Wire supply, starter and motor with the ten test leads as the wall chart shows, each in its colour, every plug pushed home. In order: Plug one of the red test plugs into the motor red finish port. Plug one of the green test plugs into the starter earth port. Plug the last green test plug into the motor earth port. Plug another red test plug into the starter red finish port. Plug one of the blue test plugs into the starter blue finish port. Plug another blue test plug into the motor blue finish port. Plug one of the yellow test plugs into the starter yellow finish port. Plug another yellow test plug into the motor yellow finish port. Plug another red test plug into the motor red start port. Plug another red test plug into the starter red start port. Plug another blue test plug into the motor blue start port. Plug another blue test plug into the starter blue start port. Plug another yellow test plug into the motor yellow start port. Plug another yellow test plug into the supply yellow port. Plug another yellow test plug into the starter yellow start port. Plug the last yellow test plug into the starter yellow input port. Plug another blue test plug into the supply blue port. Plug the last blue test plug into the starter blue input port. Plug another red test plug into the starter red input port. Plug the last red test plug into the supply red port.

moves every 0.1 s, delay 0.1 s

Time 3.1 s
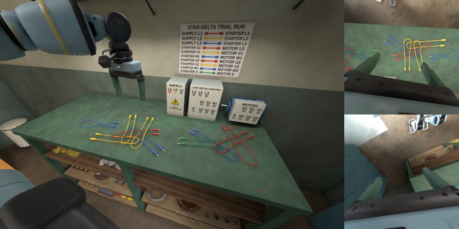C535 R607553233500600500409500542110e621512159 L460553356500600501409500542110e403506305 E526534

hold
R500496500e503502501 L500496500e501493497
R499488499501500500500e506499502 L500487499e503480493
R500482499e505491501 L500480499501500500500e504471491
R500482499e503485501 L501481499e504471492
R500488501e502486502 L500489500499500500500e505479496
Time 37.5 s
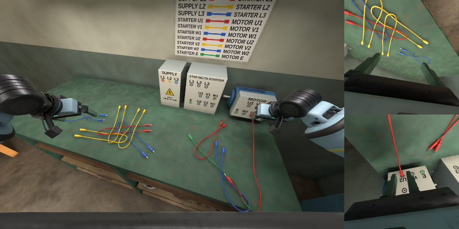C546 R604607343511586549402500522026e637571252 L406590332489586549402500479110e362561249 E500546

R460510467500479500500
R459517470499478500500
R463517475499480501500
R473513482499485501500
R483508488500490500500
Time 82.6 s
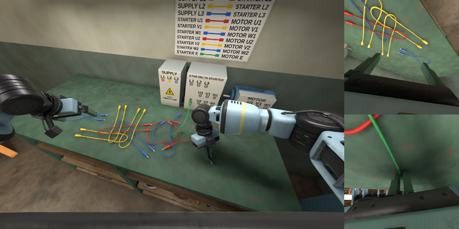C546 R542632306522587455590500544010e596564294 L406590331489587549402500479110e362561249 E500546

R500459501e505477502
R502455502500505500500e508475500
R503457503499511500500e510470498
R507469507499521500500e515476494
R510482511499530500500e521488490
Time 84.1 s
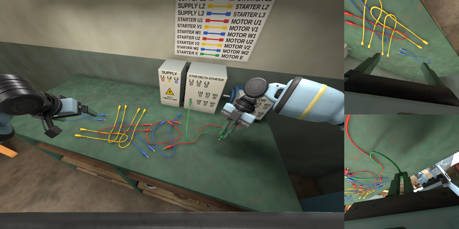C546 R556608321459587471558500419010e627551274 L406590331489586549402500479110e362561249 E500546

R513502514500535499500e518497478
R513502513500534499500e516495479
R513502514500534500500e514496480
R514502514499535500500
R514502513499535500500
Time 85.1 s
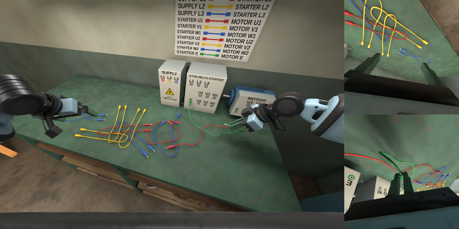C546 R570610335459586530441500419010e639549257 L406590332489586549402500479110e362561249 E500546

R515502513500535500500
R516503512500535500500
R516503513499535500500
R516504515499535499500
R517505518500534499500
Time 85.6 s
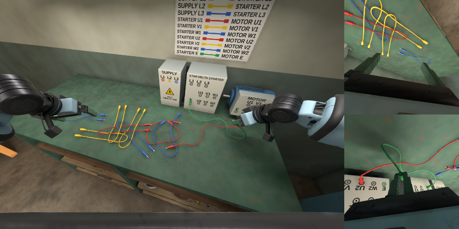C546 R578611342485587548405500470010e638549259 L406590331489586549402500479110e362561249 E500546

R517506521500533500500e486500522
R516509523500527500500
R514510525500519500500
R509510519500510500500
R505506513500504500500
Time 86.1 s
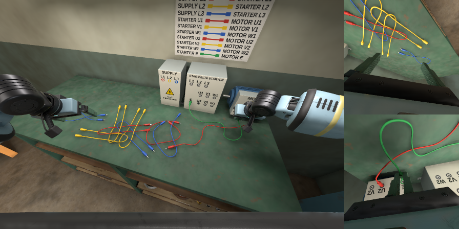C546 R587615354511587549403500522010e631550270 L406590331489586549402500479110e362561249 E500546

R502503506
hold
hold
hold
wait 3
R501501503
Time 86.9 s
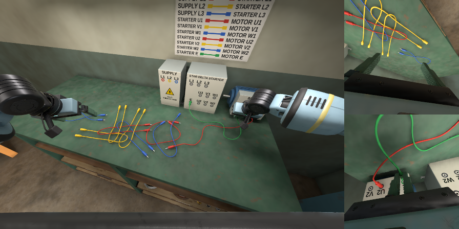C546 R588617358513587548403500526010e629551272 L406590331489586549402500479110e362561249 E500546

R503502505
R503502506
R502501505
R501500506
R502500507
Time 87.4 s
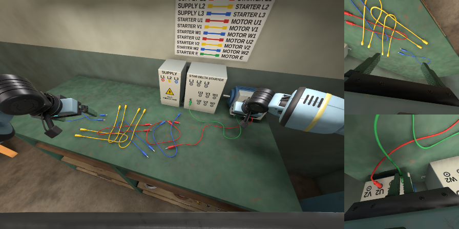C546 R589618360513587548403500526010e628552273 L406590331489586549402500479110e362561249 E500546

R502500509
R503500510
R503500512
R503500512
R503500511
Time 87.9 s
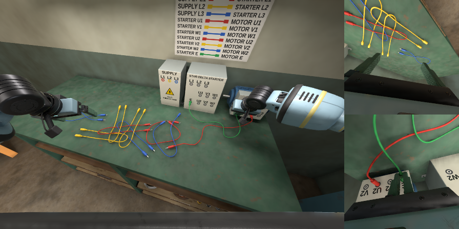C546 R590618365513587547403500526010e626552276 L406590332489586549402500479110e362561249 E500546

R502500507
R501500503
R500500499
hold
hold
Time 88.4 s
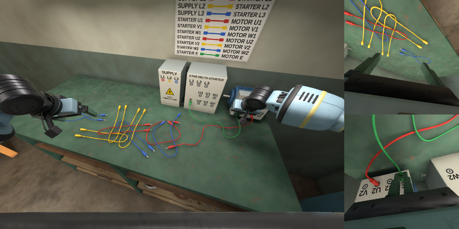C546 R590618364513587548403500526010e626552275 L406590331489587549402500479110e362561248 E500546

hold
R500499500500500500515
R499498499
R498494496
R497488491500499500500
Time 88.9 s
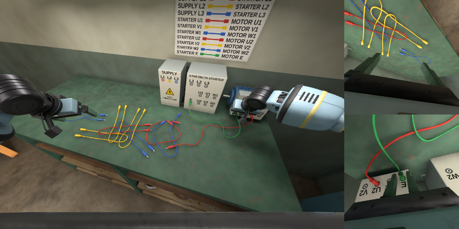C546 R590617364513587548403500526025e627552275 L406590331489586549402500479110e362561249 E500546

R489481483500494500500e509489490
R479479477500489500500
R470486477500482500500
R464496481500476500500
R461502484500473500500
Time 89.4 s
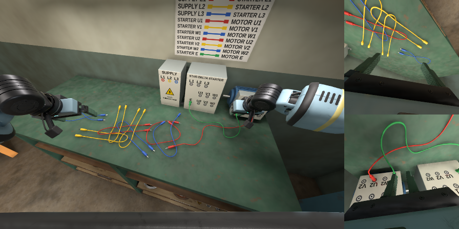C546 R578609353500586550400500500025e631549270 L406590332489586549402500479110e362561249 E500546

R460504485500472500500e499499501
R459504484500471501500e497498504
R459504484500471501500
R459505484500472500500
R460504484500472500500
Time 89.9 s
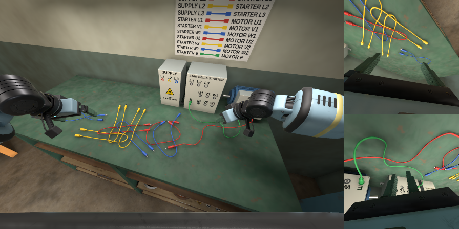C546 R558611345477587544411500453025e630548271 L406590331489587549402500479110e362561249 E500546

R459505483500471501500
R459505484500471501500e487501514
R459505484500471500500e485500516
R460504483500471500500e483501517
R460505482500471501500
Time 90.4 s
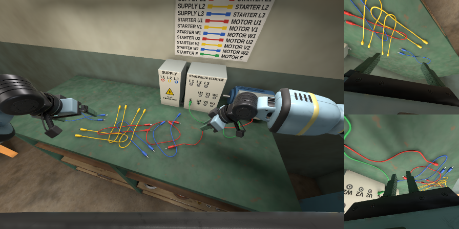C546 R536614336458587526448500414025e624550278 L406590332489586549402500479110e362561249 E500546

R461504483500471501500
R462504484500472500500
R461504484500472500500
R462505483500472500500
R463506484500473501500e468508518
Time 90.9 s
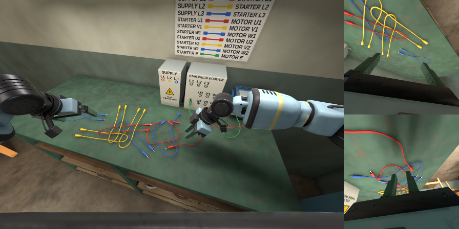C546 R513617325450587498504500400025e608555290 L406590331489587549402500479110e362561249 E500546

R468512486500477501500
R475516489500481500500
R486516493500489500500
R495512498501496500500
R499507500
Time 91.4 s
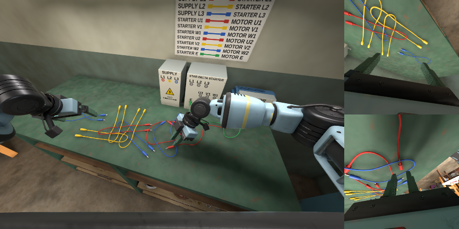C546 R501624320453587484532500405025e596560295 L406590332489587549402500479110e362561249 E500546

hold
hold
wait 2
R499505500500502498500
R497511499501504495500
R494516499502505493500
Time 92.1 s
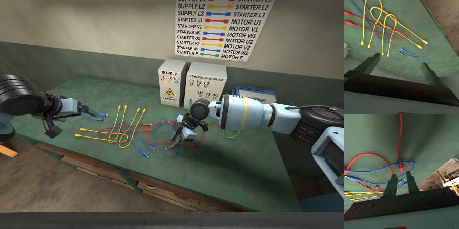C546 R501625321454587485531500405025e595561296 L406590332489586549402500479110e362561249 E500546

R494517499502505492500
R495514499502504494500e487496505
R497509499501503496494
hold
hold
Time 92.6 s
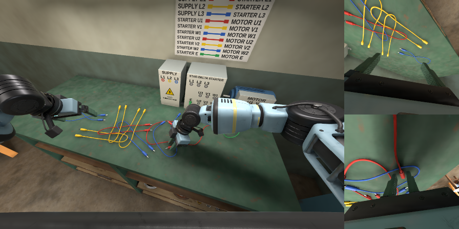C546 R498632320463592491524500403022e589560298 L406590332489586549402500479110e362561249 E500546

hold
R500500500500500500481
hold
hold
hold
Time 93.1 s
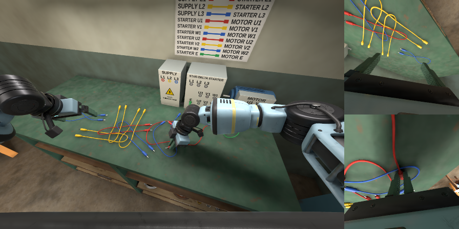C546 R499633320463592491523500403010e589560298 L406590332489586549402500479110e362561249 E500546

R500499500
R500492500
R501484502500502500500
R506475508500511501500
R511470513500520501500
R515475518500527502500
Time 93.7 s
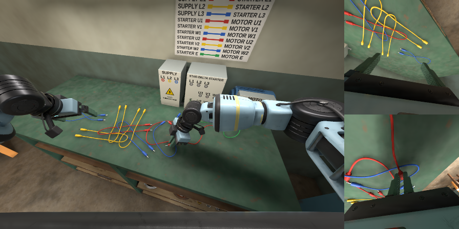C546 R500626321462592494516500401010e592556298 L406591332489586549402500479110e362561249 E500546

R517484521500531502500e518485494
R519490522500533502500e514487495
R519491522500534501500
R520493522501534501500
R520492522501534501500
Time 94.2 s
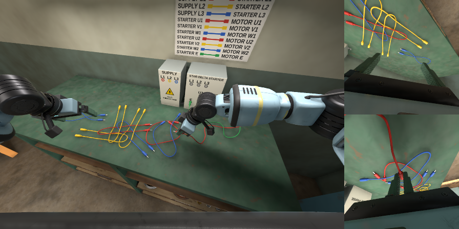C546 R509617332462591516460500408010e600549295 L406590332489587549402500479110e362561249 E500546

R520493522501534501500
R520492522502534501500
R519493521502534501500e498496501
R520492521502534501500e496495502
R520493521502534500500e492496504
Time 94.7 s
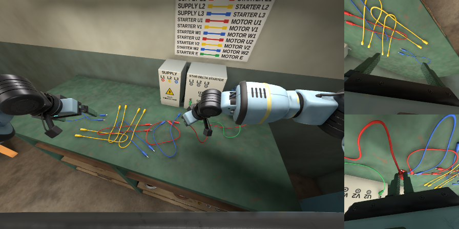C546 R521612346480589541410500456010e602546294 L406590332489586549402500479110e362561249 E500546

R521493522502534500500e490498505
R521495524502533500500e487500506
R521498527502531500500e484501507
R520505532501525499500
R517512535501517499500
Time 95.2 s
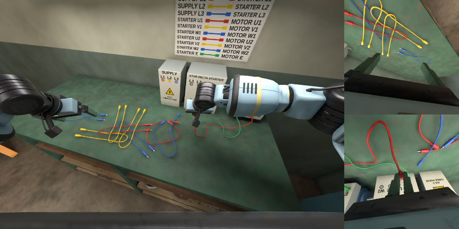C546 R531610357504587549400500510010e597546296 L406590332489586549402500479110e362561249 E500546

R513515534501509500500
R510516529
R506512521
R503508513
R501503506
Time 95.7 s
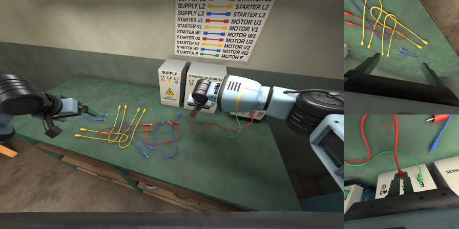C546 R537617374513587548403500526010e589552299 L406590331489587549402500479110e362561249 E500546

hold
hold
R500501500
hold
hold
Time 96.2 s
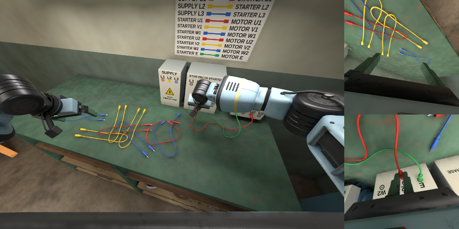C546 R538618375513587548403500526010e589553299 L406590332489586549402500479110e362561249 E500546

hold
R501500504
R501500508
R502500509e494498502
R502500508
R502499508
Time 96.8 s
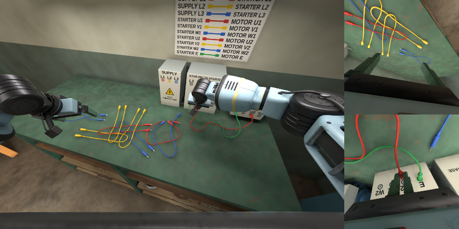C546 R538618378513587548403500526010e587553299 L406590332489586549402500479110e362561249 E500546

R502500507
R502500509
R503500510
R503501512
R503501512
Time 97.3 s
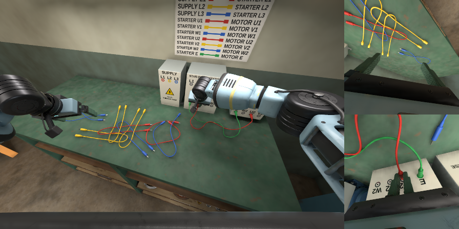C546 R539618382513587548403500526010e584553300 L406590332489586549402500479110e362561249 E500546

R503501510
hold
R501501503
R500501500
R500500499
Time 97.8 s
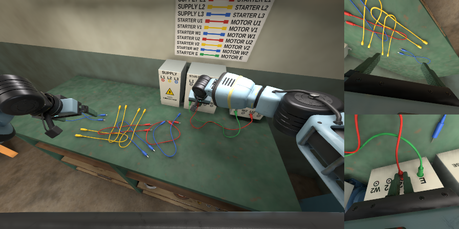C546 R540618384513587547403500526010e583554301 L406590332489586549402500479110e362561249 E500546

hold
hold
R500500500500500500514
R499499500500500500516
R499494496
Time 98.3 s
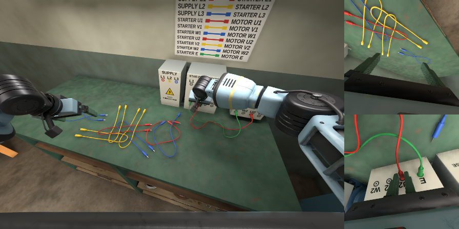C546 R539618383513587548403500526026e584554300 L406590332489586549402500479110e362561249 E500546

R496488491500501500500
R490481482500505500500
R481478476500510500500e495484502
R474484476500516500500e480487506
R470495479499519499500
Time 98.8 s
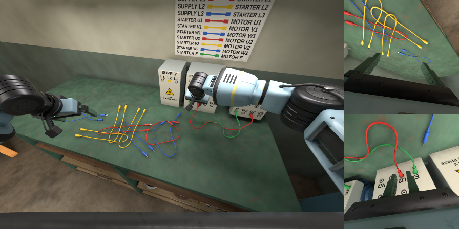C546 R534609375517586547407499536026e585549300 L406590332489586549402500479110e362561249 E500546

R476501485499516499500
R485500492500511500500
R494501496
hold
hold
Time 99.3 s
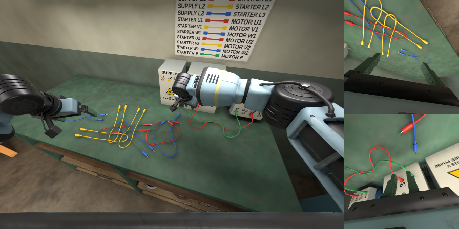C546 R525609369527587542416500554026e574548302 L406590331489586549402500479110e362561249 E500546

hold
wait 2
B502505500
B504513500
B506521500
B507526499
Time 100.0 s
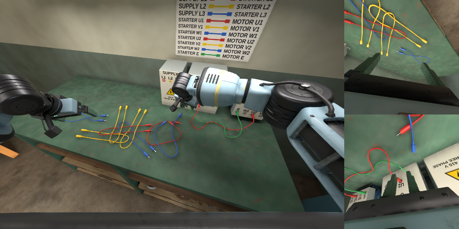C546 R524609369527587542416499554026e574548302 L405590331489586549402499479110e362561248 E500546

B508526499
B507522499
B504514500
hold
hold
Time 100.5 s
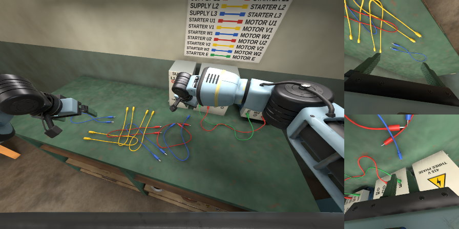C546 R525609369527587542416500554026e575548302 L406591331489587549402500479110e363561248 E500546

hold
hold
hold
hold
hold
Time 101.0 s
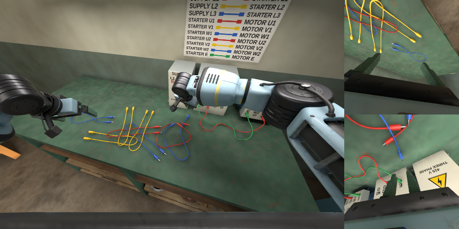C546 R525609369527587542416500554026e574548302 L406590331489587549402500479110e362561249 E500546

hold
hold
R495500496
R490501491
R487507489
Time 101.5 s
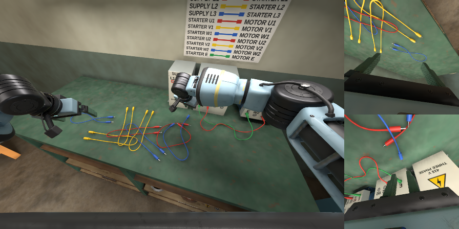C546 R523609368527587542416499554026e573548302 L406590331489586549402500479110e362561249 E500546

R489513490
R494513494
R498509498
hold
hold
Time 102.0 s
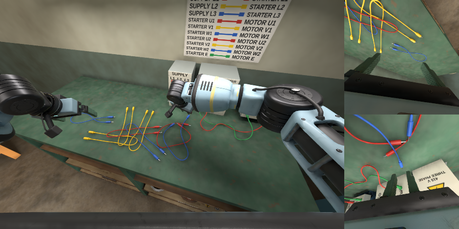C546 R520614364527587542416499554026e571551302 L406590331489586549402500479110e362561249 E500546

R500500500
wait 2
R503505503
R505511507
R507517510500499500500
R507519511
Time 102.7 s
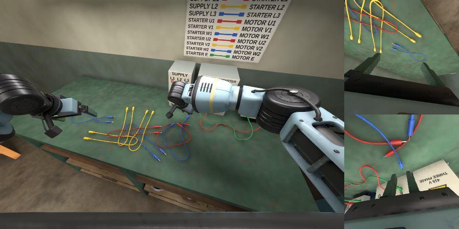C546 R521617366527587542416499554026e571553302 L406590331489586549402500479110e362561249 E500546

R508521511500499500500
R508520511500498500500e496508500
R506521508
R504520506
R502517503
